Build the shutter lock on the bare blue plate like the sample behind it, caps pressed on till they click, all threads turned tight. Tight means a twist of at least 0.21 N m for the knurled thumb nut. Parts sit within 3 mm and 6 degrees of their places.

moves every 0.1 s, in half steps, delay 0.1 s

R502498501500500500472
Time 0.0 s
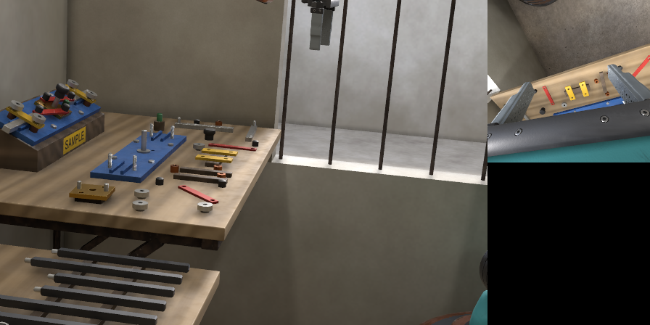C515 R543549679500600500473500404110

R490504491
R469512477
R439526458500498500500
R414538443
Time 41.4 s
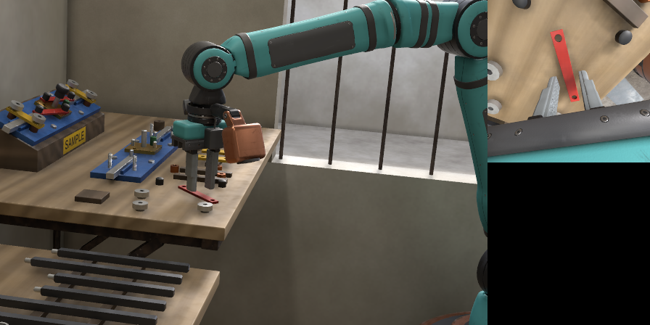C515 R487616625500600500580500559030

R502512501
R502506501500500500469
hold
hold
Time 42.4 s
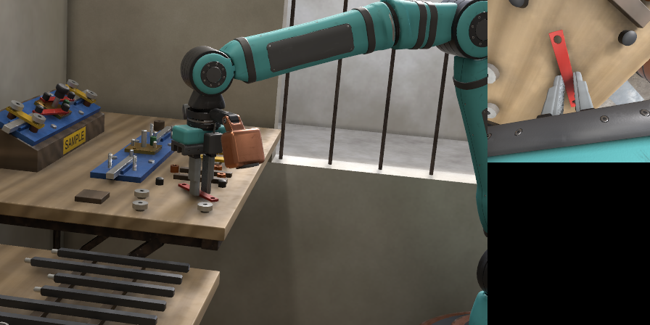C515 R487615625500600500581500559015

R464418565500540500500
R447436593500556500500
R433462614500566500500
R426480625502570501500
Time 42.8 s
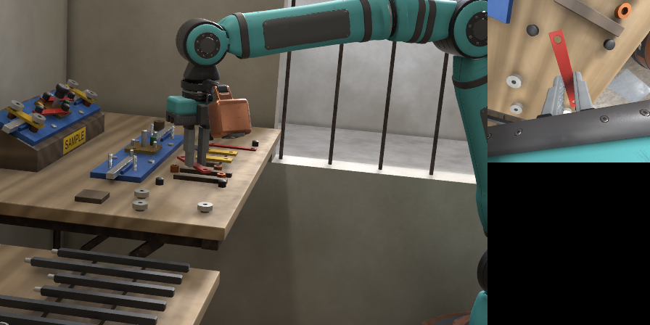C515 R481603634500600500592500540015

R424490626502570501500
R423494628501570502500
R423498628501570502500
R425498629501570502500
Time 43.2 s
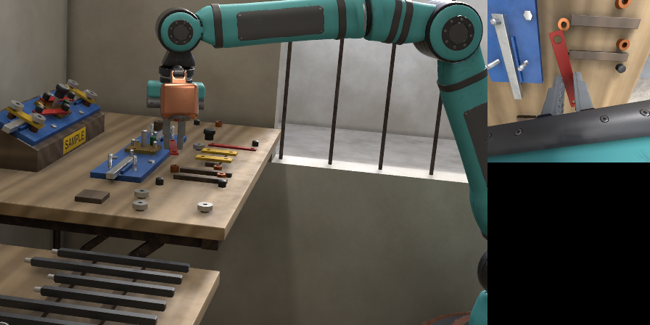C515 R468601654501600500600499502015

R426498625500566500500
R430500618500560500500
R445512593500544500500
R464524563
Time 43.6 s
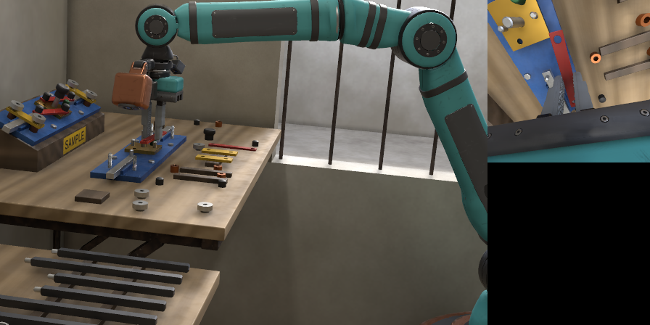C515 R456602674501600499594499466015

R483522533501510502500
R494514515
hold
hold
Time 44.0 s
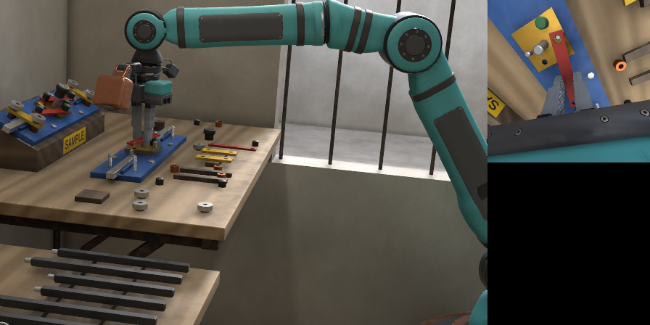C515 R453605679500600500591500459015

R502498501500500500500
hold
R502500501
R502502501
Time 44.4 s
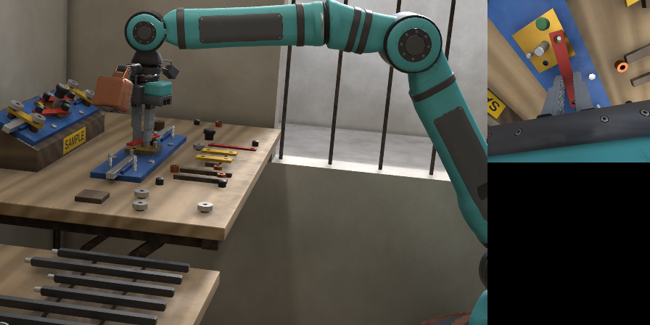C515 R453606680500600500591500459015

R504508501
R504516501
R504522501
R502528501
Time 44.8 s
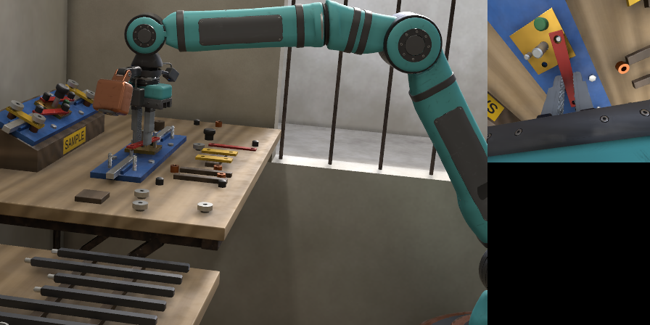C515 R453608680500600500591500459015

R502526501
R502518501
hold
hold
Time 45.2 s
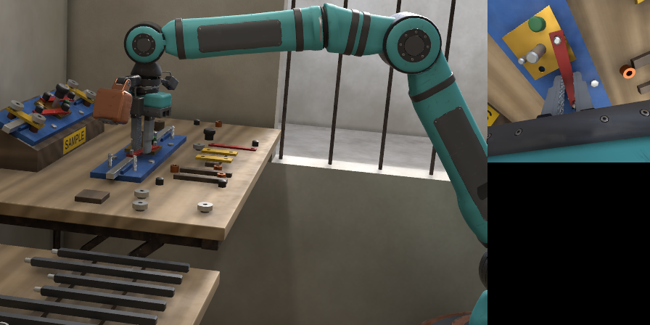C515 R453612679500600500591500459015

hold
R502500501500500500510
R502500501500500500508
hold
hold
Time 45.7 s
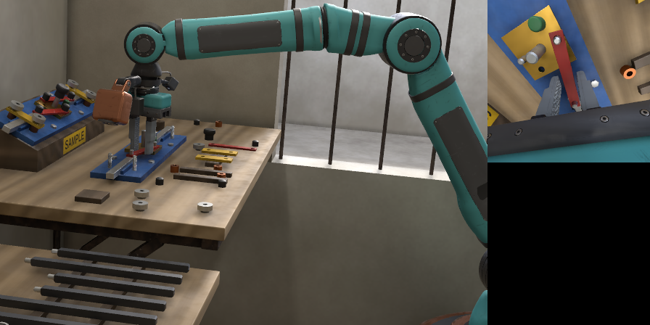C515 R453612679500600500591500459023

R503480503
R503452503
R513428512500506500500
R531418529500518500500
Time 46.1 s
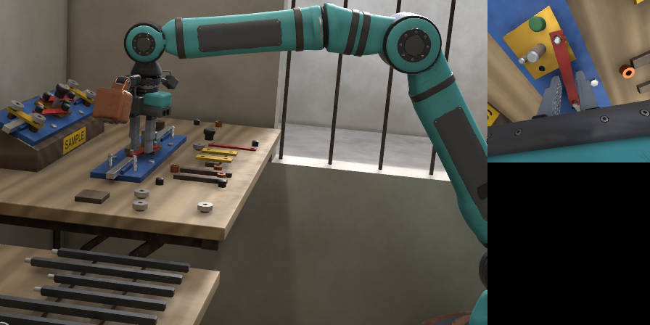C515 R453609680500600500591500459023

R556432553500536500500
R577456575500554500500
R592476588500566500507
R600492596500574500500
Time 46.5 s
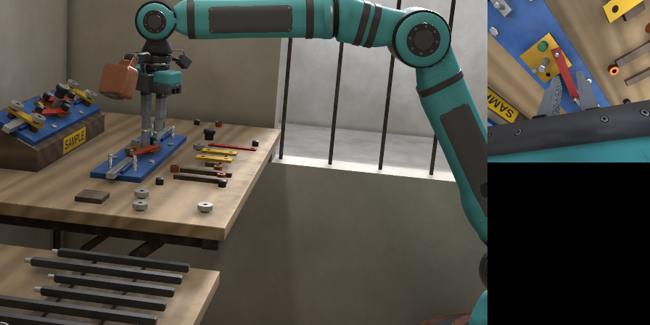C515 R461599688500600500581500442023

R602496597500576500500
R603496599500578500500
R604496597500578500500
R604496597500576500500
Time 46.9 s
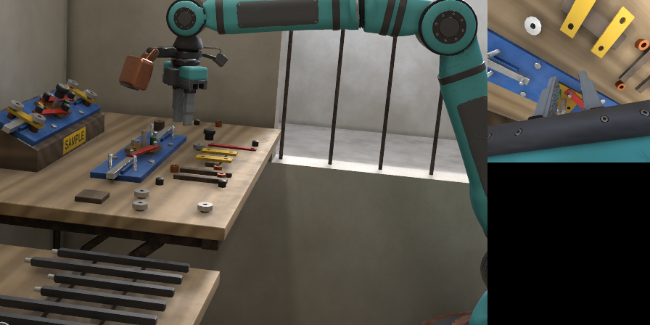C515 R477599703500600500550500414030

R604498597502576501500
R602502597502576501500
R597514593502574501500
R589534585500568500500
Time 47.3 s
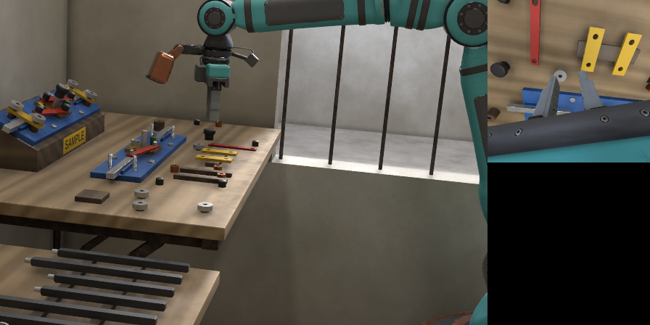C515 R493599719500600500510500401030

R569550567500552500500
R547560542501532498500
R524550519
hold
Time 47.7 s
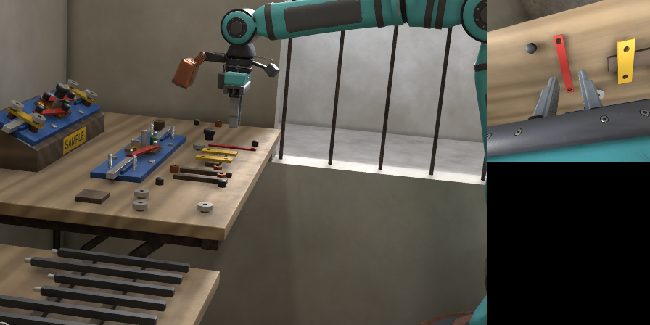C515 R503607729500600499482499402030

R504512501502502501500
hold
hold
hold
